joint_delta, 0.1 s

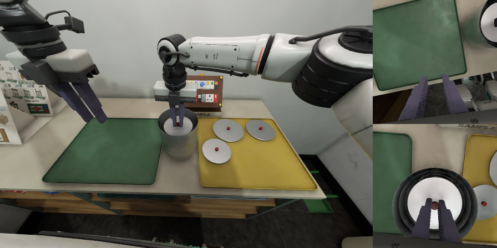R joints 104 -6 -103 62 -71 85 -115, 491 75 153, 0 0 -100, 0 -100 0, 14. L joints 129 62 -105 113 114 -101 51, 380 290 268, 0 0 -100, 0 -100 0, 32. Torso joints 356. Base. Head 6 46. Camera 150 8 506, 69 7 -72, 10 -100 0

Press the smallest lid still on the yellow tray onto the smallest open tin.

R492500496502495492501486 B500500500 E500500
